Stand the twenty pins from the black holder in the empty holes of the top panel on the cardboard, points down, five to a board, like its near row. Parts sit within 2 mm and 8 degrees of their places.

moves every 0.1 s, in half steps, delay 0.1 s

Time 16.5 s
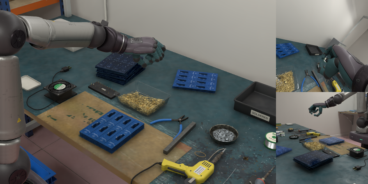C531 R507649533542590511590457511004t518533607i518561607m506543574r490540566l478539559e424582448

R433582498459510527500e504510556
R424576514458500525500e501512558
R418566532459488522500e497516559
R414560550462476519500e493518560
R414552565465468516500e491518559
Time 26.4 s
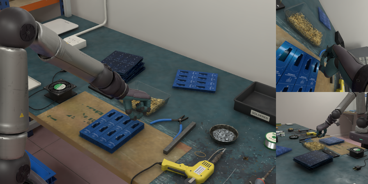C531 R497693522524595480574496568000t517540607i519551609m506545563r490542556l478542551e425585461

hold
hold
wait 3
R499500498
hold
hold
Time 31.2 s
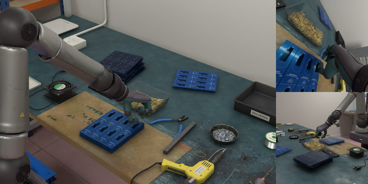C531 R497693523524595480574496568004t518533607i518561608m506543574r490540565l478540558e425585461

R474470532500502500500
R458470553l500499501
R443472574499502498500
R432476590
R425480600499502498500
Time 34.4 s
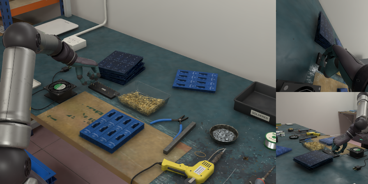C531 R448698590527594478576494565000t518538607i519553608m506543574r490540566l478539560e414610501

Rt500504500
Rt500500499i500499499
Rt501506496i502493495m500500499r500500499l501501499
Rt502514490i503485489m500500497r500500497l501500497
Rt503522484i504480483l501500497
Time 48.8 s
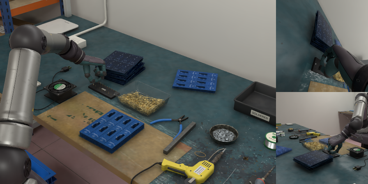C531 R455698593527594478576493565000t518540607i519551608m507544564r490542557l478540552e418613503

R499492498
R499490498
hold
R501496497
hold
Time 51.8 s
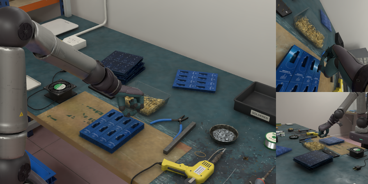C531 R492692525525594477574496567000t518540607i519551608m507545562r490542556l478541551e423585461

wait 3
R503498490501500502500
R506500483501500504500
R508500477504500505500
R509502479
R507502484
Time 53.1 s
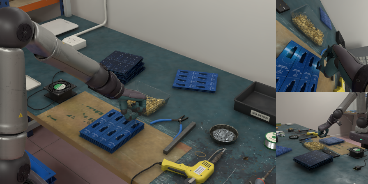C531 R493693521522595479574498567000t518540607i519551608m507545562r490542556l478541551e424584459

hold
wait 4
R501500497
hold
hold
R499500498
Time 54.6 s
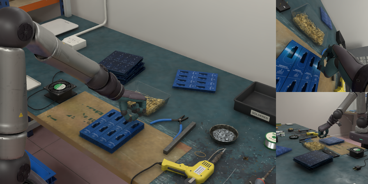C531 R493694521523595479574498567000t518540607i519551608m507545562r490542556l478541551e424584460

R501506497
hold
hold
hold
hold
hold
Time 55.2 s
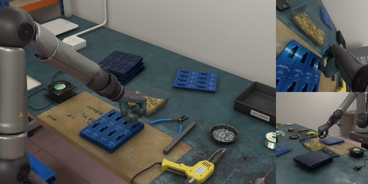C531 R494695521522595479574498567000t518540607i519551608m507545562r490542556l478541551e424585461

Rt502512493i503488492
Rt501500500i500499500
Rt500498500i500502500
Rt500496500i500505500
Rt500491501i499511500m500500502r500499502l500499502
Rt500494500i499509500m500499506r500498506l501498503
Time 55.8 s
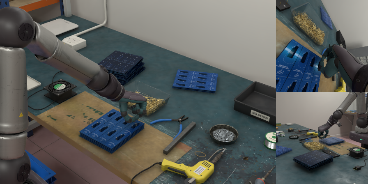C531 R494695521523595479574498567000t518536607i519556608m507545563r490542556l478541551e424585461

Ri499505500r500499505l501499505
Rt500500499m499500506r500499503
R499500498m499500506r500500502l500500502
Rm500500505r500500502l500500502
R499498496m500500502r500500502
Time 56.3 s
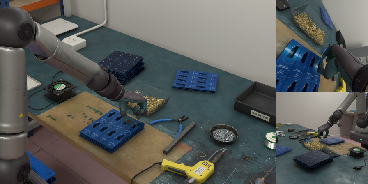C531 R494695521523595479574498567005t518533606i518561608m506544572r490541562l479539556e424585461

R499490496m500500502r500500502l500500502
R498482501r500500502l500500502
R495474508r500500502
R485470523r500500502
R471470541499500498500
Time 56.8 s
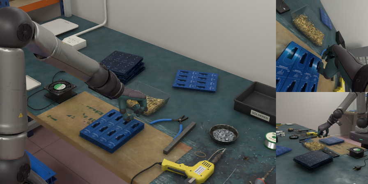C531 R493691523523595479574498567005t518533606i518561608m506544574r490540565l478539559e423584459

R455470562501502497500
R444474582e499508524
R435478593501502497500
R434484601
R432488601499502498500
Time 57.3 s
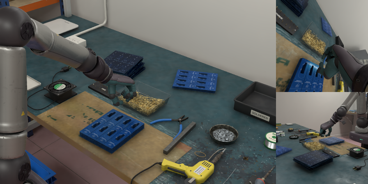C531 R481686540524595479575496567005t518533606i518561608m506544574r490541566l478539559e423586464

R432492601499502498500
R432496601501502497500
R432500601
R432506601501502497500
R431510599
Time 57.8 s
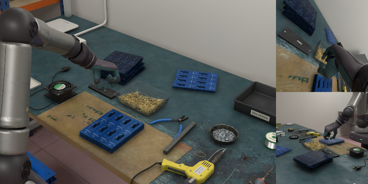C531 R466686563525594478575495565005t518533606i518561608m506544574r490541566l478539559e421592479

R433518599501502497500
R434524596
R441532587501500497500
R452538570501500497500
R467538549
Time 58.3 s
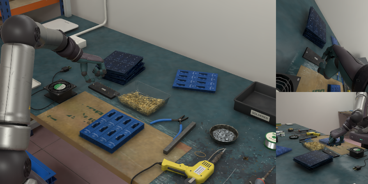C531 R452693585527594478576494565005t518533606i518561608m506544574r490541566l478539559e416604495

R480536527e496534534
R492528512e502522521
R496522501e502512512
R501514497
hold
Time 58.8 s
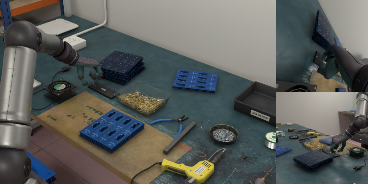C531 R450698587527594478576493565005t518533606i518561608m506544574r490541566l478539559e416608500

hold
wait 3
Rt500505500i501494500
hold
Ri501494499
Ri501494499
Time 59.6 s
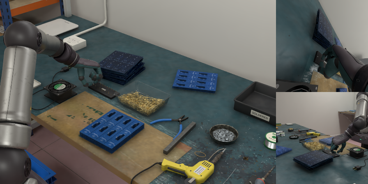C531 R450698587527594478576493565000t518537606i519556608m506544574r490541566l478539559e416609500

hold
Rt500501500i500497500
Rt500503500
Rt500504500
Rt500505500
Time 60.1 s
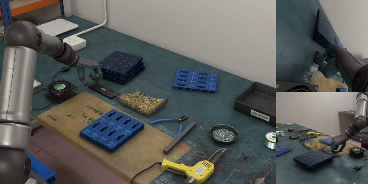C531 R450698587527594478576493565000t518539607i519552608m506544574r490541566l478539559e416609500

Rt500502498i500497498
R499498498t501510493i502488492m500500498r500500498l501500498
Rt503517487i505482486m500500497r500500497
Rt504521484i505480483m500500497l501500497
Rm500500497r500500497
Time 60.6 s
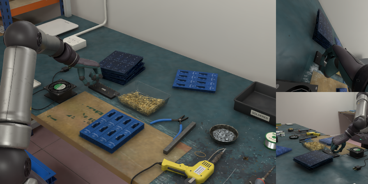C531 R450698587527594478576493565000t518540606i519551608m506544572r490540564l479539557e416609500

R499496498i505479483m500500497r500500497l500500498
R501492497m500500497l500500498
R501490497m500500497r500500497l500500498
hold
Rt503522483m500500497r499500497l500501498
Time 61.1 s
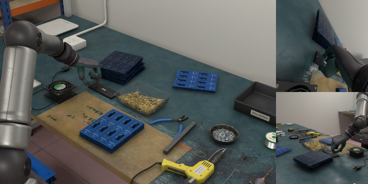C531 R450698587527594478576493565000t518540607i519551608m506544567r491540560l479540554e416608500

hold
R499498498m500500497r500501498l500501498
hold
hold
R499492498m500501499r499501499l500501499
R501486497
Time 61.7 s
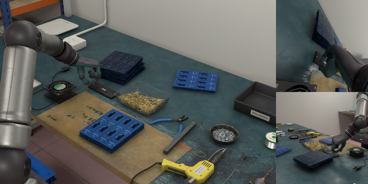C531 R450697587527594478576493565000t518540607i519551608m506544563r490541557l478541551e416608500

R505476492
R512468482r500502499
R524464463
R538462443
R552466418498500501500
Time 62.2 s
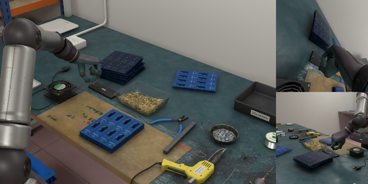C531 R453692584527594478576493565000t518540607i519551608m506545563r490543556l478542551e417603494

R563468401498498501500
R570476392
R573480388499498503500
R575486388
R574490386498498501500
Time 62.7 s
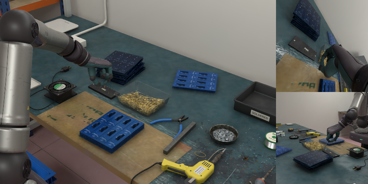C531 R467686563526594478575494566000t518540607i519551608m506545563r490543556l478542551e420591477

R574496386498498501500
R574500386
R573504388499498503500
R570508392
R562516405
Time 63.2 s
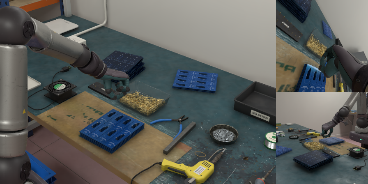C531 R483686538526594477574496567000t518540607i519551608m506545563r490543556l478542551e422585463

R550520423
R533524447498500501500
R519522467
R509516484
hold
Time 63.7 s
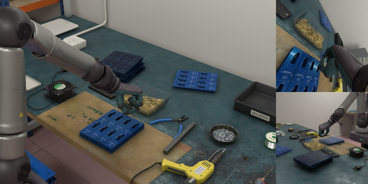C531 R492691525525594477574497567000t517540607i519551608m506545563r490543556l478542551e423584460

hold
hold
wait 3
R499500485497500499500
R496500474493500498500
R494502468491500499500
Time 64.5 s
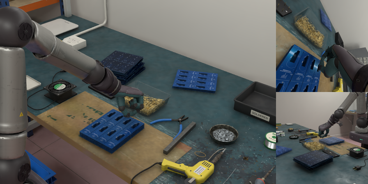C531 R492692524526594476574497567000t517540607i519551608m506545563r490543556l478542551e423584460

R496502472491498499500
R497504480
R499504485
hold
R499502496
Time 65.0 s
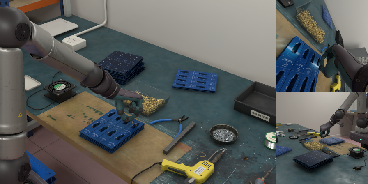C531 R491693519526592471573500568000t517540607i519551608m506545563r490543556l478542551e422584459

R499504498
hold
R499504498
hold
hold
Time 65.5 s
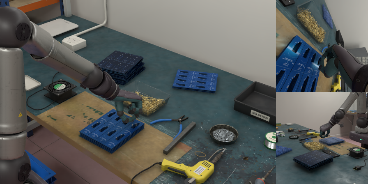C531 R491693519526592472574500568000t517540607i519551608m506545563r490543556l478542551e422584459

Rt503521484i505479481
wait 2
R501500497
R501502497
R501504497
R499506498
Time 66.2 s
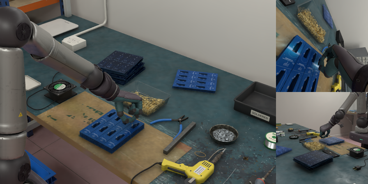C531 R491694519526592471574500568000t518540607i519551608m506545563r490543556l478542551e423584460

hold
hold
hold
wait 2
Rt502512493i503488492
Rt501500500i500499500
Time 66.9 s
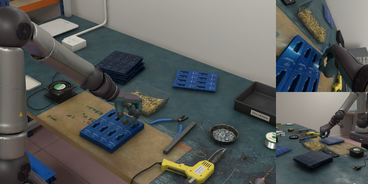C531 R491695519526592471574500568000t518540607i519551608m506545563r490543556l478542551e423584460

R499500498t500498500i500502500
Rt500495500i500504500
Rt500493501i499510500m500498503r500498504l500498504
Rt500495500i499508500m500498507l500499503
Rt500497499m500499509r500498507l501498506
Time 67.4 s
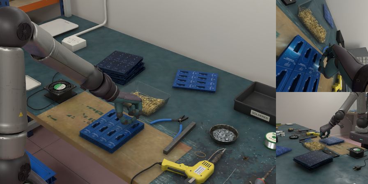C531 R491695519526592471574500568001t518534607i519558609m507544565r490542558l478540553e423584460

Ri500501499r500499504l501500503
Rm500501504r500500504l500500503
Rr500500502l500500502
R501496497m500500502r500500502
R501490497r500500502
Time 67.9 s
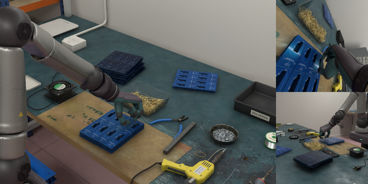C531 R491695519526592471574500568004t518533606i518561608m507544573r490541564l478540558e423584460

R498482501l501500501
R495476508r500499501
R486472525502502499500
R477470545
R466470569504502499500
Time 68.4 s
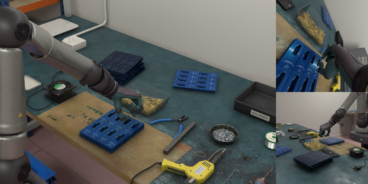C531 R488689524526592472574499567004t518533606i518561608m507543574r490540566l479540559e422584459

R458472587
R451478602504500500500e508514542
R447482608504502500500
R446488611
R446492611504502499500
